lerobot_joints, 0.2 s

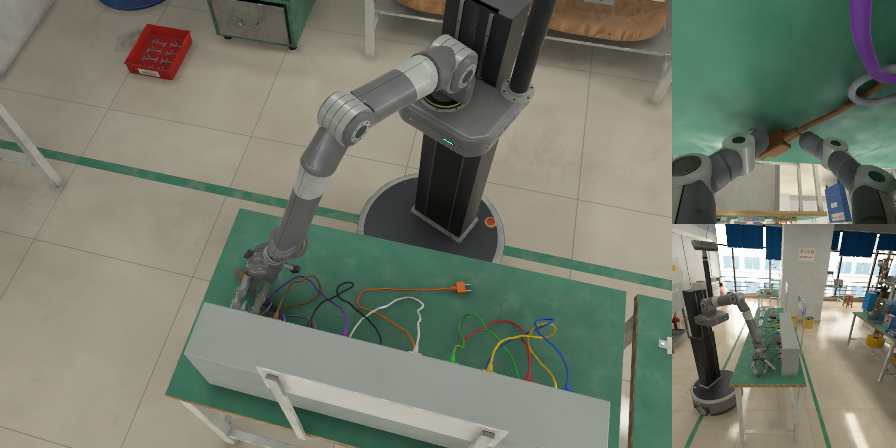R joints 6 68 -2 86 -88 24 32, 727 -198 808, 32 -43 -84, 84 55 4, 29, tips 0 -27 176, 30 132 150, 0 25 178, -30 124 157. Torso joints 878. Base. Camera 1091 554 2471, -35 -35 -87, -64 77 -5
{"j1.pos": 5.9, "j2.pos": 67.5, "j3.pos": -2.4, "j4.pos": 86.0, "j5.pos": -88.0, "j6.pos": 24.5, "j7.pos": 31.6, "grip.pos": 19, "thumb_x.pos": 0.0, "thumb_y.pos": -27.2, "thumb_z.pos": 176.0, "index_x.pos": 30.3, "index_y.pos": 131.6, "index_z.pos": 149.7, "middle_x.pos": 0.0, "middle_y.pos": 25.2, "middle_z.pos": 178.0, "ring_x.pos": -30.3, "ring_y.pos": 124.5, "ring_z.pos": 156.9, "t1.pos": 877.6, "forward.pos": 0.0, "left.pos": 0.0, "turn_left.pos": 0.0}

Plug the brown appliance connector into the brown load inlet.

{"j1.pos": 5.0, "j2.pos": 64.9, "j3.pos": -2.7, "j4.pos": 89.1, "j5.pos": -87.0, "j6.pos": 26.6, "j7.pos": 29.9, "grip.pos": 23, "thumb_x.pos": 0.0, "thumb_y.pos": -30.1, "thumb_z.pos": 175.9, "index_x.pos": 30.3, "index_y.pos": 131.3, "index_z.pos": 149.1, "middle_x.pos": 0.0, "middle_y.pos": 27.7, "middle_z.pos": 178.0, "ring_x.pos": -30.3, "ring_y.pos": 124.6, "ring_z.pos": 156.8, "t1.pos": 877.5, "forward.pos": 0.0, "left.pos": 0.0, "turn_left.pos": 0.0}
